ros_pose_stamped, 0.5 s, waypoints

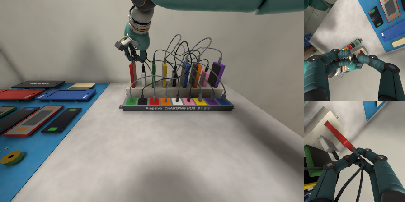R 654 72 174, 67 25 -70, 34 73 59, 0, tips 0 -1 140, 12 12 148, -12 -3 141. L 468 204 367, 1 -27 -96, 64 74 -20, 16, tips 0 17 129, 12 -16 130, -12 -16 130. Base. Head 0 33. Camera 197 0 258, 84 0 -54, 0 -100 0
right_pose: {position: {x: 0.6538, y: 0.0722, z: 0.1741}, orientation: {x: 0.278, y: 0.880, z: 0.238, w: 0.304}}
right_gripper: {position: 0.0000}
right_thumb: {thumb_x: 0.0000, thumb_y: -0.0009, thumb_z: 0.1405}
right_index: {index_x: 0.0115, index_y: 0.0120, index_z: 0.1477}
right_middle: {middle_x: -0.0115, middle_y: -0.0026, middle_z: 0.1410}
left_pose: {position: {x: 0.4677, y: 0.2044, z: 0.3672}, orientation: {x: 0.336, y: 0.932, z: -0.126, w: 0.051}}
left_gripper: {position: 0.0161}
left_thumb: {thumb_x: 0.0000, thumb_y: 0.0171, thumb_z: 0.1293}
left_index: {index_x: 0.0115, index_y: -0.0162, index_z: 0.1304}
left_middle: {middle_x: -0.0115, middle_y: -0.0159, middle_z: 0.1305}
base: {forward: 0.0000, left: 0.0000, turn_left: 0.000}
head: {pan: -0.001, tilt: 0.576}

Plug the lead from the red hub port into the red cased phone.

right_pose: {position: {x: 0.6534, y: 0.0723, z: 0.1733}, orientation: {x: 0.278, y: 0.880, z: 0.238, w: 0.304}}
right_gripper: {position: 0.0462}
right_thumb: {thumb_x: 0.0000, thumb_y: -0.0327, thumb_z: 0.1460}
right_index: {index_x: 0.0115, index_y: 0.0312, index_z: 0.1466}
right_middle: {middle_x: -0.0115, middle_y: 0.0310, middle_z: 0.1465}
left_pose: {position: {x: 0.4680, y: 0.2043, z: 0.3660}, orientation: {x: 0.336, y: 0.932, z: -0.126, w: 0.051}}
left_gripper: {position: 0.0166}
left_thumb: {thumb_x: 0.0000, thumb_y: 0.0167, thumb_z: 0.1300}
left_index: {index_x: 0.0115, index_y: -0.0156, index_z: 0.1304}
left_middle: {middle_x: -0.0115, middle_y: -0.0162, middle_z: 0.1304}
base: {forward: -0.0001, left: 0.0001, turn_left: 0.000}
head: {pan: -0.002, tilt: 0.575}
